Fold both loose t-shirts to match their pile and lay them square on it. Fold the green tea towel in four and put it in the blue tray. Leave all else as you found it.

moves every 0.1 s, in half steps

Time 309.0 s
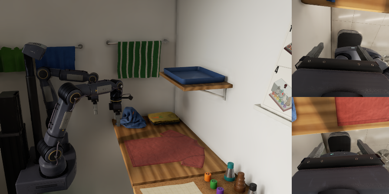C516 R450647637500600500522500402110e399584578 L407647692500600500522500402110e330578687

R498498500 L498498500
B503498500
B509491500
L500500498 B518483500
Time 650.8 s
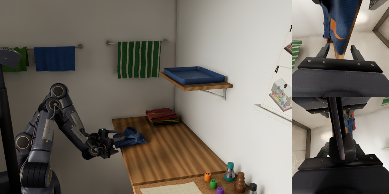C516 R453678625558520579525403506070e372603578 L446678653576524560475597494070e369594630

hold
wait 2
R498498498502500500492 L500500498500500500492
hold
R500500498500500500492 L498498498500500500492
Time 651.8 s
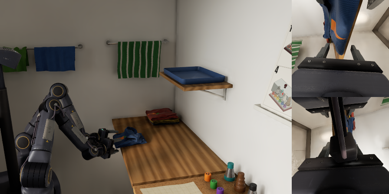C516 R453678625558520579526403506060e372603578 L446678653576524560475597494070e368594630

hold
R500498500500500500492 L500498498500500500492
hold
R498498498500500498494 L500498498500500500492
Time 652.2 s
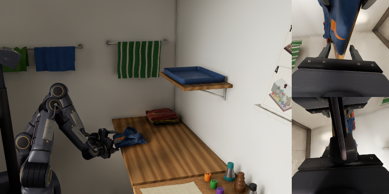C516 R453678625558520579526404506046e372603578 L446678653576524560474597494057e368594630

L498498500500500500492
R498500498500500500500
L498500498500500500491
hold
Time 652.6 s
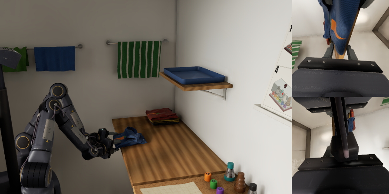C516 R453678625558520579525403506040e372603578 L446678653576524560474596494040e368594630

hold
R500498500500500500492 L498498500500500500492
hold
R498498498500500500492 L500498498502500498492
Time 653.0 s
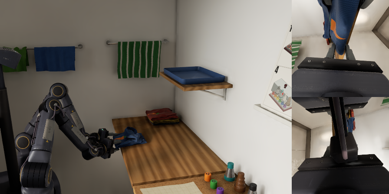C516 R453678625558520579525403506040e372603578 L446678653576524560474596494032e368594630

L500498498
L498498498500500500492
R500498498500500500492
L498498498500500500497
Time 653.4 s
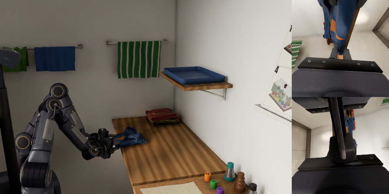C516 R453678625558520579525403506024e372603578 L446678653576524560475597494016e369594630

R498498498500500500492
R498498500
R498498500500500500497
hold
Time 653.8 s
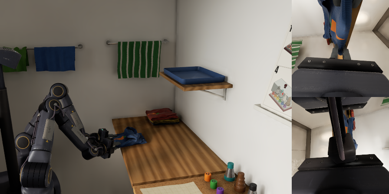C516 R453678625558520579525403506014e372603578 L446678652576523560475597494013e369594630

hold
R500500498500500500494 L500498500500500500494
hold
R498500498500500500497
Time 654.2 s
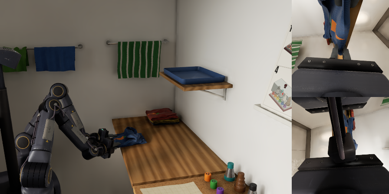C516 R453678625558520579525403506009e372603578 L446678653576524560475597494013e369594630

hold
hold
L498500498500500500497
R498502498500500500497
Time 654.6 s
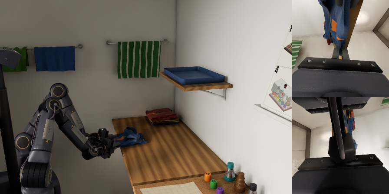C516 R453678625558520579525403506007e372603578 L446678653576523560475597494007e369594630

L498500498500500500497
hold
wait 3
R500490498500500502500 L500488498500500502500
R502476498500500504500 L500476498500500504500
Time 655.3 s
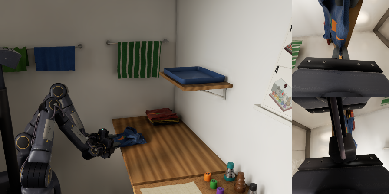C516 R453677625558520579525403506007e372603578 L446677653576524560475597494007e368594630

R504460498499500506497e489470469 L504460498497500506500
R506450501499500506500e479470468 L508450501497500506500
R508444503499500506500e486466458 L510442501499500506500
R512442501499500506500e499460450 L512442501499500506500
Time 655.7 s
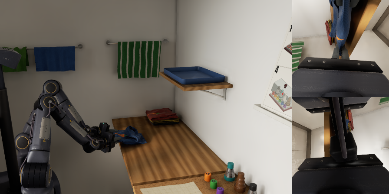C516 R454668625557523579530405507007e369596570 L448668653575528560470595493007e359588629

R518440502499500506500 L516440502499500506500
R520442502497500506500 L518442504499500506500
R520444504497500506500 L520444504499500506500
R520444504499500506500 L522446504497500506500
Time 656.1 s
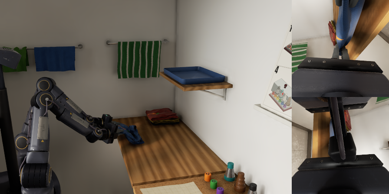C516 R459656626556527578534406508007e371588558 L452655654574532560466594492007e351585628

R522444504499500508500 L522444502497500506500
R522446504499500508500 L522444502499500506500
R522448502499500506500 L524446502499500506500
R524446504499500506500e524486460 L526448505499500506500
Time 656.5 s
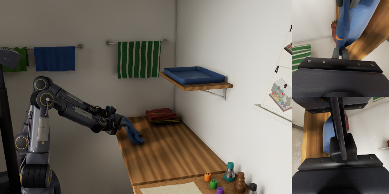C516 R464644627554531578539408509007e377582546 L457644655572536559461592491007e347583627

R526448505499500506500e521492472 L526448505499500506500
R525448507499500506500e520494476 L526448505499500506500
R530448505499502506500e520498482 L528450505499500506500
R530448505499500506500e510502497 L530450505499500506500
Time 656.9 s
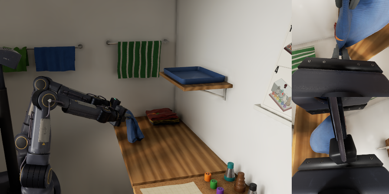C516 R470633629553534578543410510007e382581540 L463633656570540559457590490007e348584627

R530450505499500506500e496508524 L529450507499500506500
R530450505499500506500e490510539 L530448505500500504500
R527452507499500506500e496512538 L527452507500500504500
R526458505499500506500e505512531 L528456505499500506500
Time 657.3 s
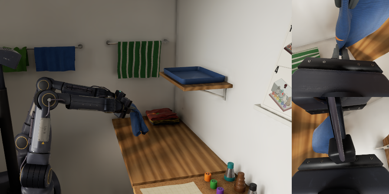C516 R477622630551537578547412511007e381583546 L470622658568543559453588489007e353585627

R522466502e508510525 L522466504
R516474502500500502500e508508517 L516476502500500502500
R508486501e507506511 L506484501
Re504502504
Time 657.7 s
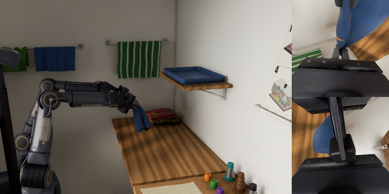C516 R481617631550538577549413511007e382585550 L474617659567545559451587489007e356587627

hold
R496498500
hold
hold
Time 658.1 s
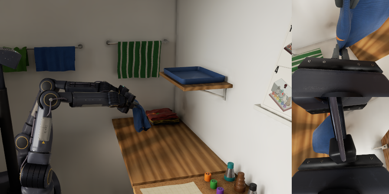C516 R481617631550538577548413511007e382584550 L474617659567545559451587489007e356587627

R498498498
hold
hold
hold
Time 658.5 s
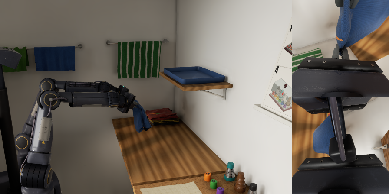C516 R481617631550538577548413511007e382584550 L474617659567545559451587489007e356587627

hold
hold
hold
hold
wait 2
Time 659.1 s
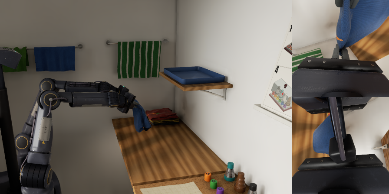C516 R481617631550538577548413511007e382584550 L474617659567545559451587489007e356587627

hold
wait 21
B502501500
B509502500
B520505499
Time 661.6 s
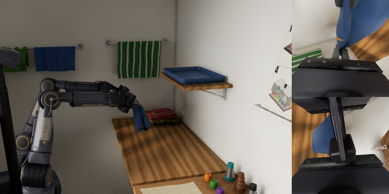C516 R482616632551538578548413511007e383584551 L475616660567545559452587489007e357587628

B531508499
B540511499
B549513499
B555514498
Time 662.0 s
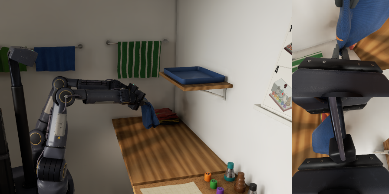C516 R497617645551538577548413511007e396584563 L490617673567545558451587489007e371587640

B560515498
B564517498
B563517498
B563516498
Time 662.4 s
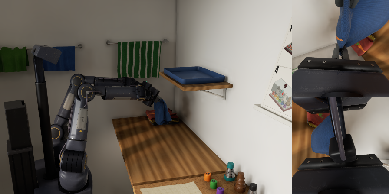C516 R516617661551538577549413511007e416584581 L509617689568545558451587489007e391587658

B561516499
B554514499
B549513498
B540510499
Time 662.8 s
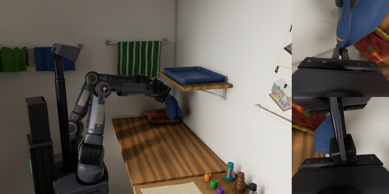C516 R537617679552538577549413511007e434584598 L530617707568545558451587490007e410586675

B530508499
B520505499
B510503500
hold
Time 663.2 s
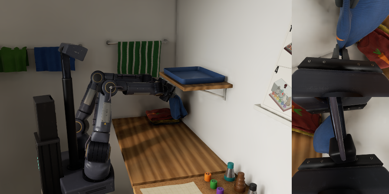C516 R542617684552538577549413511007e441584604 L536617712568545558451587490007e417586682

hold
hold
hold
hold
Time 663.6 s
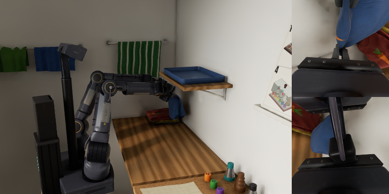C516 R542617684552538577549413511007e442584604 L536617712568545558451587490007e417587682

hold
hold
hold
hold
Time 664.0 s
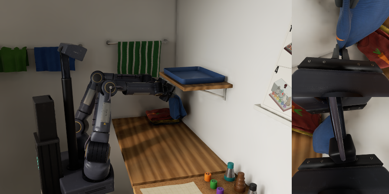C516 R542617684552538577549413511007e442584604 L536617712568545558451587490007e417587682

hold
hold
hold
hold
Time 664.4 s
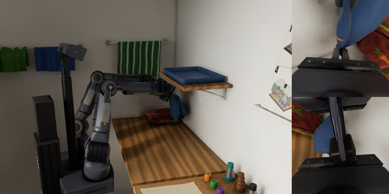C516 R542617684552538577549413511007e442584604 L536617712568545558451587490007e417587682

hold
hold
hold
hold
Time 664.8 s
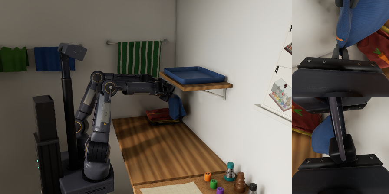C516 R542617684552538577549413511007e442584604 L536617712568545558451587490007e417587682

hold
hold
hold
hold
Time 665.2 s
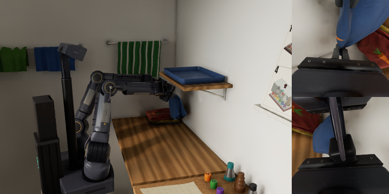C516 R542617684552538577549413511007e442584604 L536617712568545558451587490007e417587682

hold
hold
hold
hold
